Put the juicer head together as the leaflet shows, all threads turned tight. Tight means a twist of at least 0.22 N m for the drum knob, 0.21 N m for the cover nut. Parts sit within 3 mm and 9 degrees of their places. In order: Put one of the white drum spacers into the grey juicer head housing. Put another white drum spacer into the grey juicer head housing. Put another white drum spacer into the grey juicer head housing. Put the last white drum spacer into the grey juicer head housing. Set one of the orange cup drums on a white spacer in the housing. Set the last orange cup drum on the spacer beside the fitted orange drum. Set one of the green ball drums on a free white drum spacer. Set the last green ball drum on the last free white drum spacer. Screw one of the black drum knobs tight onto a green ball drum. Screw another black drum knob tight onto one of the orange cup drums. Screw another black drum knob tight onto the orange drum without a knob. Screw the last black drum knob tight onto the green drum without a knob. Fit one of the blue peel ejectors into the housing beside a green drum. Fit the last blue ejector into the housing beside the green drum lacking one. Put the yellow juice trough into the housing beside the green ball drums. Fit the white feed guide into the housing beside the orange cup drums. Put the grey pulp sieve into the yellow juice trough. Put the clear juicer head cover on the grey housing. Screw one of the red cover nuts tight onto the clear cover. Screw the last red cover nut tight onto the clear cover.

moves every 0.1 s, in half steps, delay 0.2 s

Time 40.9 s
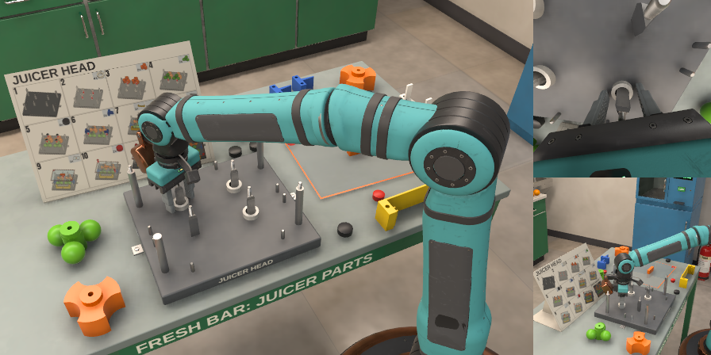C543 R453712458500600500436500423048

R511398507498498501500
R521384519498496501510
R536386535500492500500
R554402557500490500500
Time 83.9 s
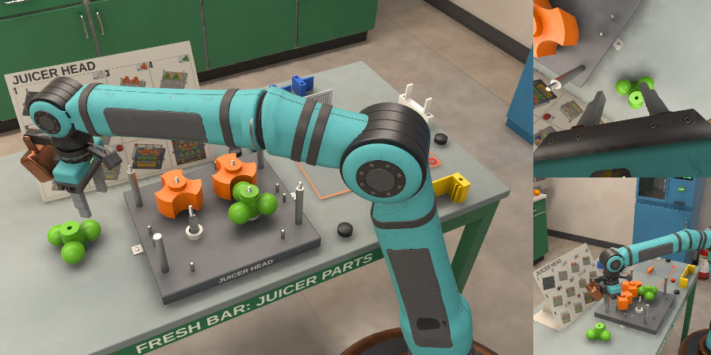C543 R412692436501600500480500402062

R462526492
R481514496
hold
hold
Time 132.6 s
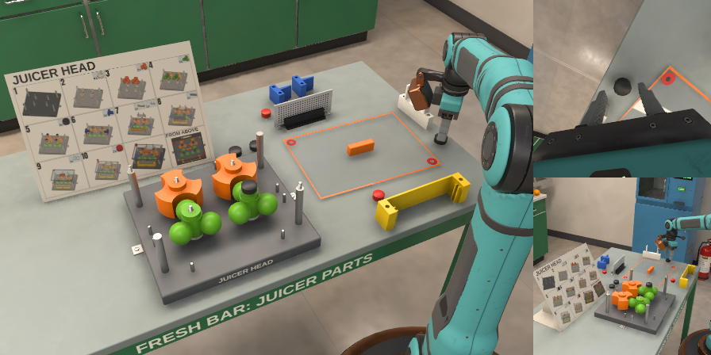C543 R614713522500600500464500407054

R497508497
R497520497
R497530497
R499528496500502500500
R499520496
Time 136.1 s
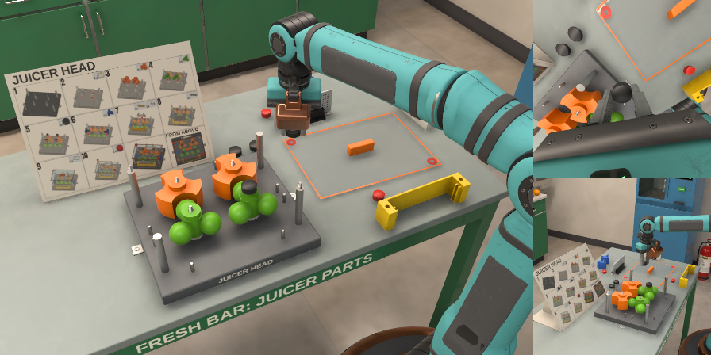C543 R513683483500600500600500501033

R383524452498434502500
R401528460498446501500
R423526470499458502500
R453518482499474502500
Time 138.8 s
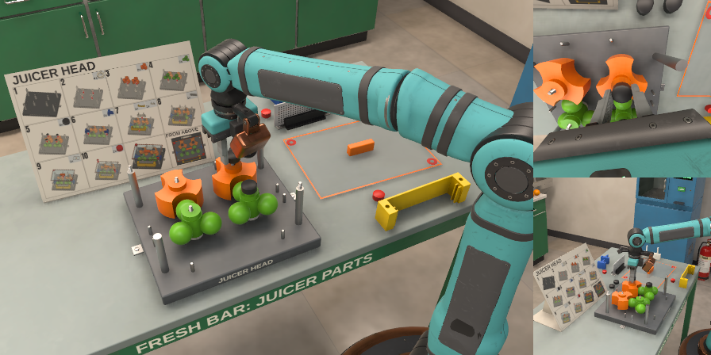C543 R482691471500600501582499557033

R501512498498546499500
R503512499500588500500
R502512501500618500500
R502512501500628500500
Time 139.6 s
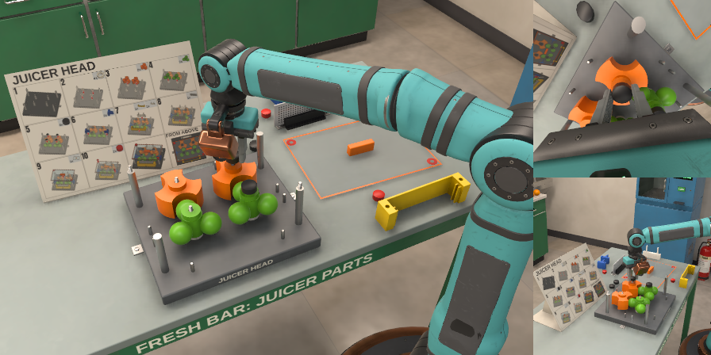C543 R482691471500600501594500466033

R503510500501630502500
R503510500502630501500
R503510499500632500500
R503510499500632500500
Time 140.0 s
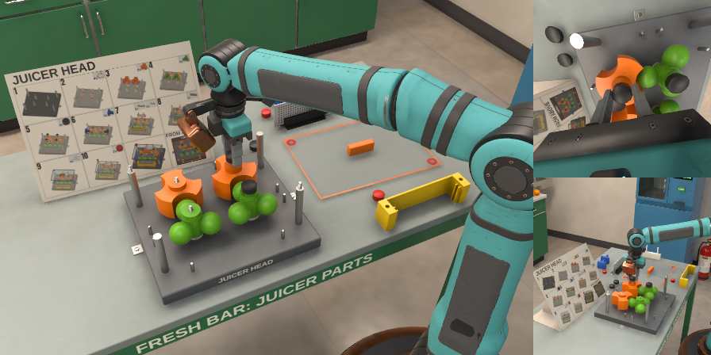C543 R482691471500600500540500408033

R502510500500632500500
R504510500502630500500
R504510501500630500500
R504510500500630500500
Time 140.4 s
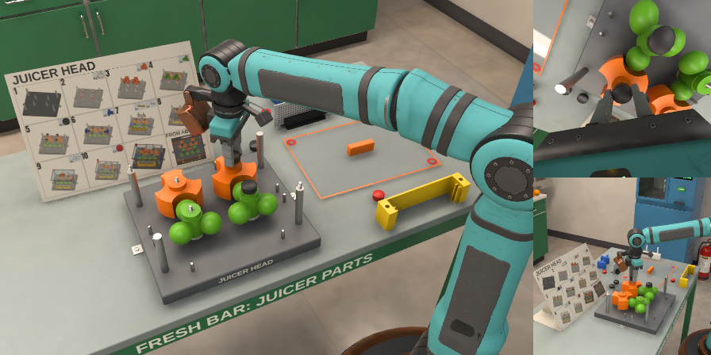C543 R482691471500600500460500408033

R504504499500632500500
R506498499501632498500
R505498498501630498500
R506498499500630498500
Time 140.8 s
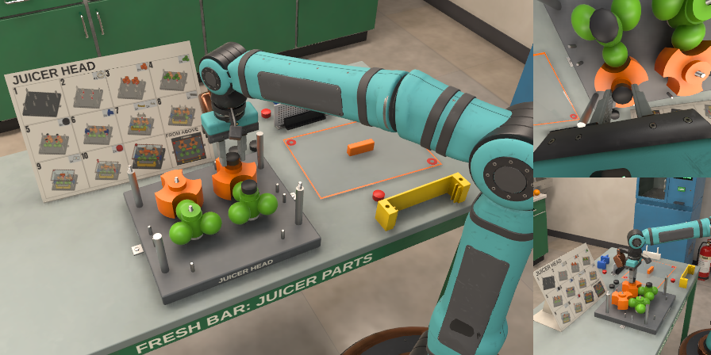C543 R482692471499600500406499466033

R506498498500630498500
R506498499500632498500
R506498500500630500500
R506498498500630500500
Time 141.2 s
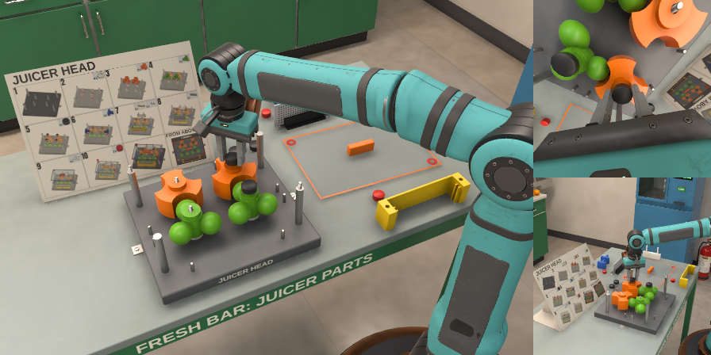C543 R482692471500600501411499546033

R507498499500630500500
R507498497500632500500
R507498499500630500500
R507498497500598500500
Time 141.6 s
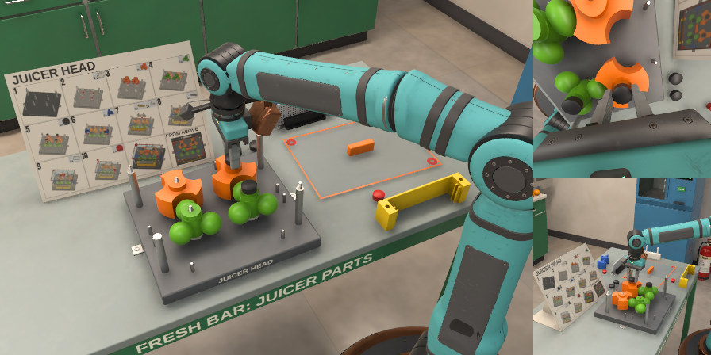C543 R482692471500600501472499596033

R508498498500554500500
hold
hold
hold
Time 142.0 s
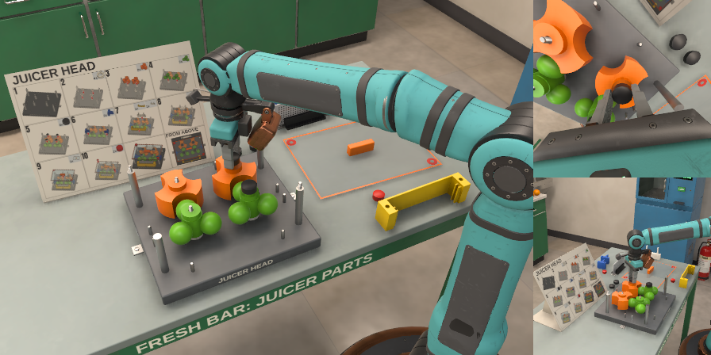C543 R482692472500600501525499597033

R508498498499456498516
R506496498499410498500
R504496499500378498500
R500496500500372498500
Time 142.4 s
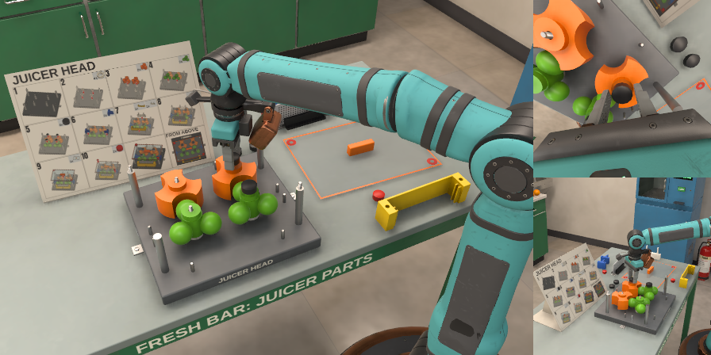C543 R482693471500600501512499599049

R502498500500372498500
R503498499500372500500
R503498499500370500500
R501498499500370500500
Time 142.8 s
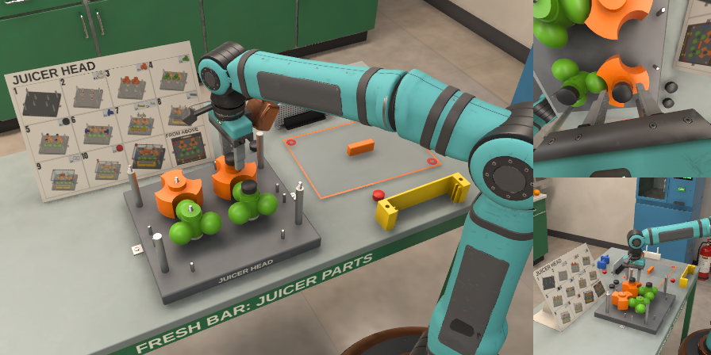C543 R482692472500600500437500577049

R502498499500372500500
R502498499500372500500
R502496500500372500500
R502496498500372500500
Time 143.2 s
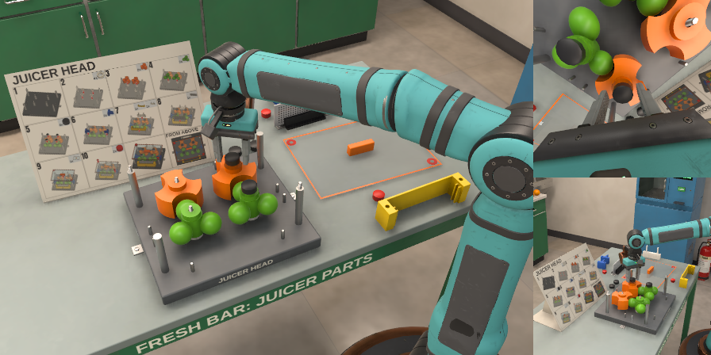C543 R482692472500600500400500507049

R502498499500372500500
R503498499500372500500
R503498500500370500500
R501498499500370500500
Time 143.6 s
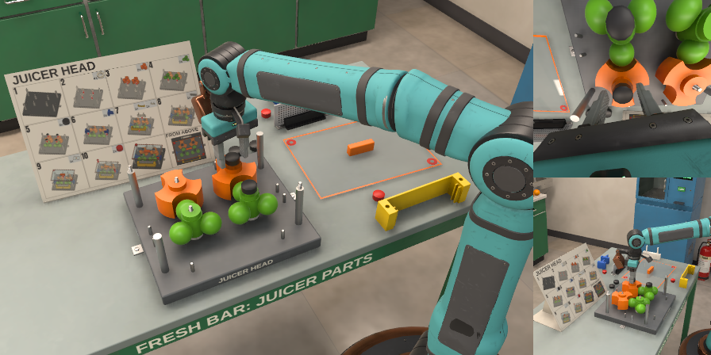C543 R482692471500600500426501432049

R503498498500372500500
R502498499500372500500
R502496500500372500500
R502496500500372500500
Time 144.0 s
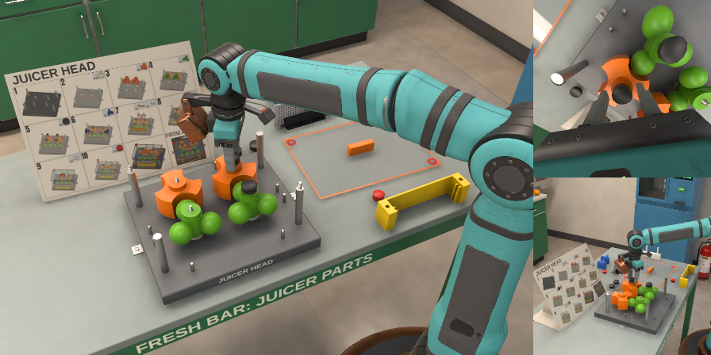C543 R482692471500600501499501400049

R502498499498372499500
R503498499498372499500
R501498498498370499500
R502496499500370500500
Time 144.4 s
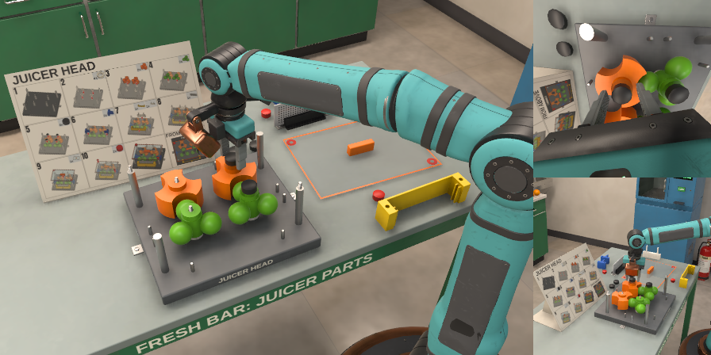C543 R482692471500600500572500430049

R502498499500372500500
R502498499500374500478
R502498498500428500500
R502498498500514500500
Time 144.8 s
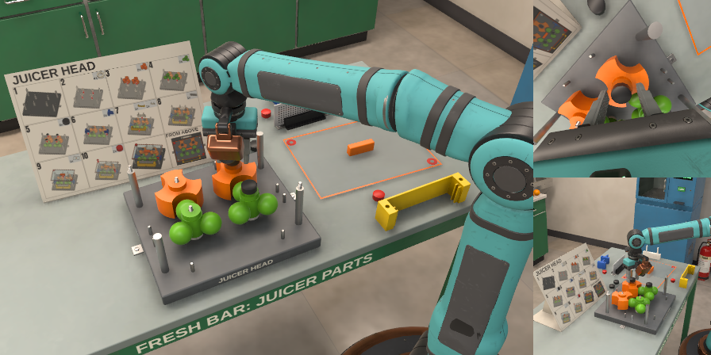C543 R482692471500600500600500505049

R504498499500588500500
R504498499500622500500
R504498498500632500494
R504498499500632500500
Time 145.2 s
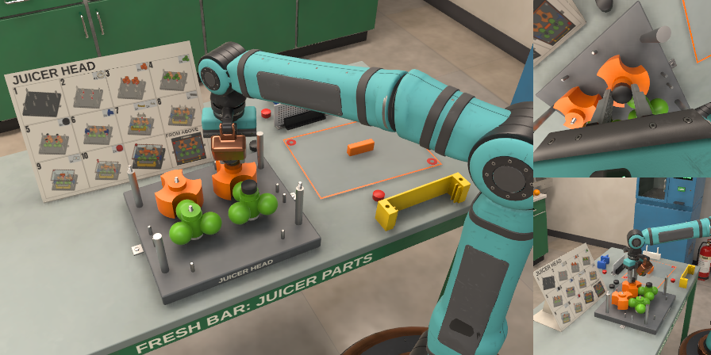C543 R482692471500600500600500495033

R504498499500632500500
R504498500500630500500
R504498499500632500500
R506498499500632500500
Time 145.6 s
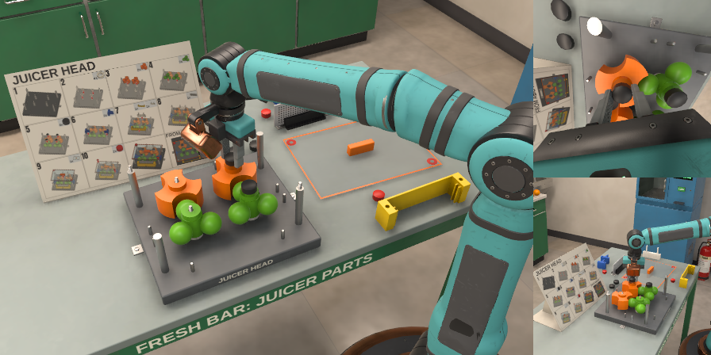C543 R482692471500600500565500424032

R504498500502632501500
R504498499502630500500
R506498498500630500500
R506498499500630500500
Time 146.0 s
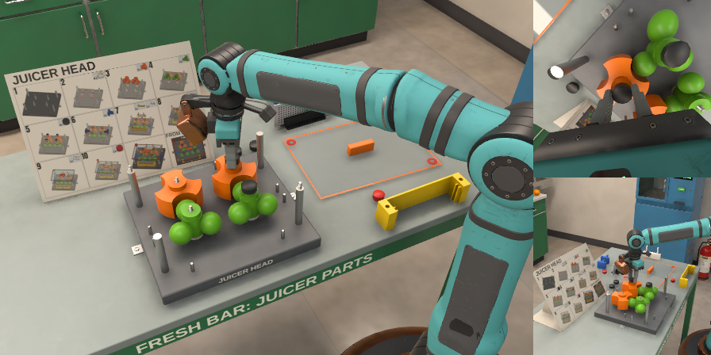C543 R482692471500600500489500401032

R505498498500632500500
R504498499500632500500
R504498498500632500500
R505498499502632501500
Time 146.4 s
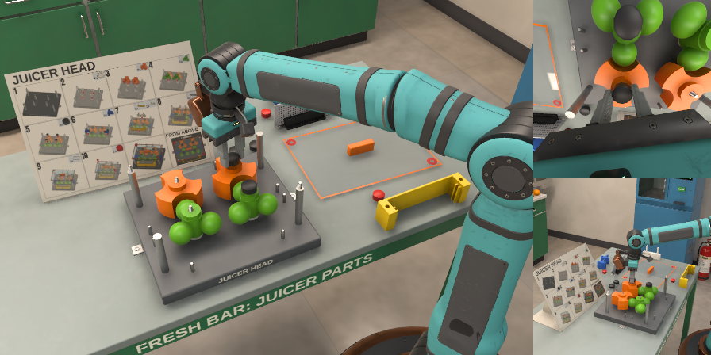C543 R482692472500600500420500440032

R505498498502630501500
R504498499500630500500
R504498498500630500500
R506498498500632500500
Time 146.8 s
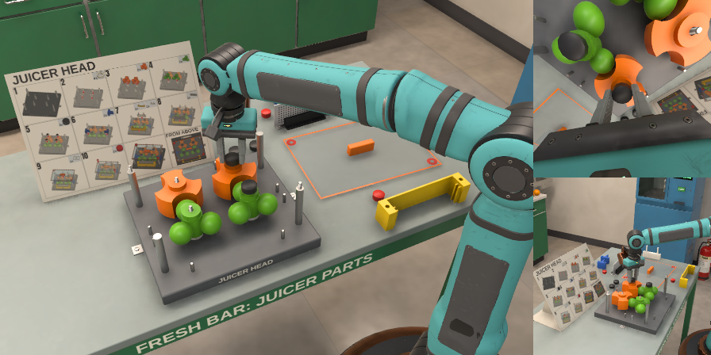C543 R482693472500600501401500517032

R504498498500632500500
R504498499500632500500
R504498498502632501500
R505498498502632501500
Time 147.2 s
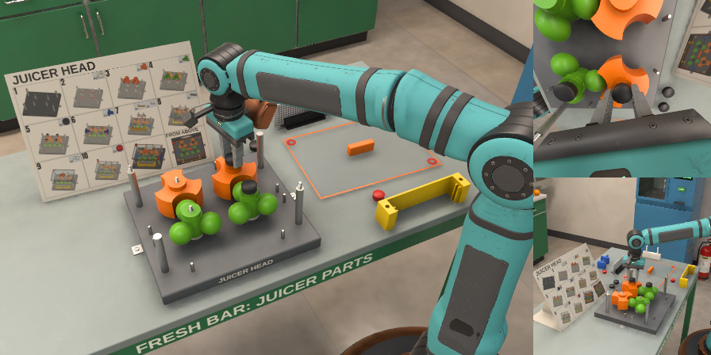C543 R482693471501600500445500583032

R504498499501618502500
R504498498500576502500
R504498500500534500500
hold
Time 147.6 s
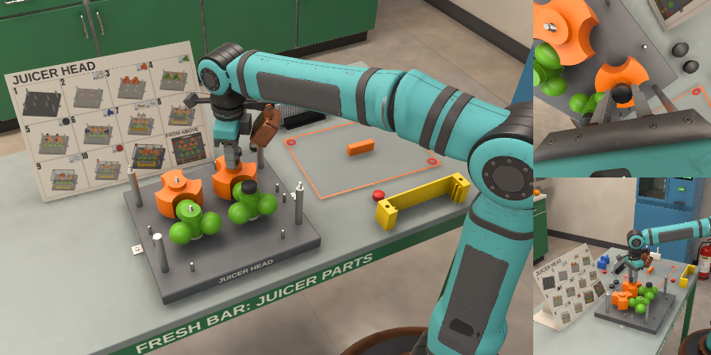C543 R482693471500600500518500598032

hold
R504498499500458500516
R504498499500412500500
R504496499500380500500
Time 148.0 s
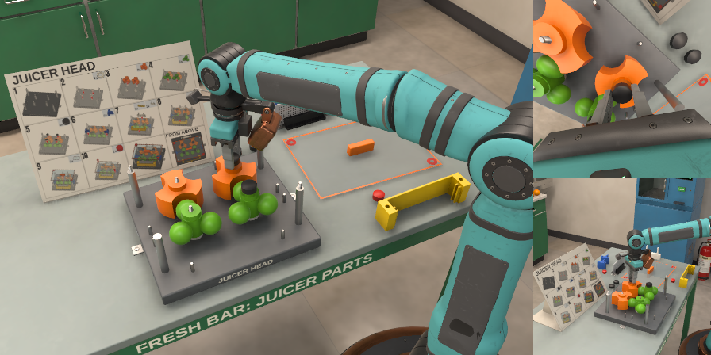C543 R482693471500600500524500597034

R502496498500372498500
R502498498500372498500
R503498499500372500500
R503498499500372500500
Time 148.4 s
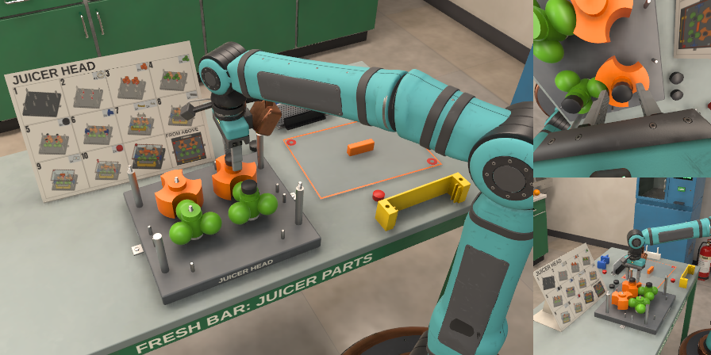C543 R482692471500600500453500589048

R503498500500370500500
R502498499500370500500
R502498499500372500500
R502496498500372500500
